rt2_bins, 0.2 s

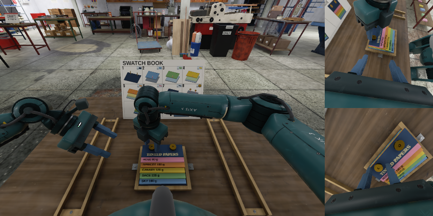R 392 39 71, 1 -1 -100, -60 -80 0, 39. L 357 172 127, 1 -71 -71, -100 0 -1, 62. Base. Head 0 39. Camera 115 0 478, 77 0 -64, 0 -100 0

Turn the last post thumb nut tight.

0 125 110 142 138 123 128 164 128 128 128 128 128 128 112 128 128 128 128 128
